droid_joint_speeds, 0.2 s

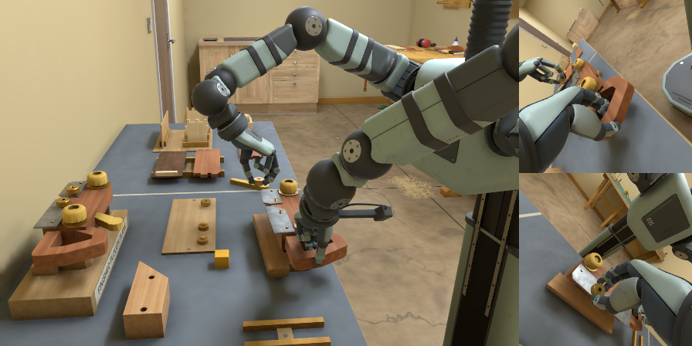R joints 122 1 13 68 -51 -89 -110, 469 -102 995, 1 0 -100, -98 18 -1, 17, tips 13 24 104, 20 55 106, 4 53 104, -9 36 46. L joints 131 34 29 114 8 -30 -101, 419 117 936, 0 0 -100, 9 100 0, 18, tips 13 -24 104, 19 -57 106, 6 -53 105, -8 -35 47. Torso joints 726. Base. Camera 675 746 1357, -22 -90 -37, -97 24 0

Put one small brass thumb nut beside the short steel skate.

[0.25, -0.60, -0.49, 0.32, -0.74, 0.11, -0.46, 0.98, 0.000, 0.000, 0.000, 0.000, 0.000, 0.000, 0.000, 0.000, 0.000, 0.000, 0.000, 0.000, -0.01, 0.00, 0.02, -0.01, 0.01, 0.00, 0.00, 0.96, 0.000, 0.000, 0.000, 0.000, 0.000, 0.000, 0.000, 0.000, 0.000, 0.000, 0.000, 0.000, 0.001, 0.000, 0.000, 0.00]
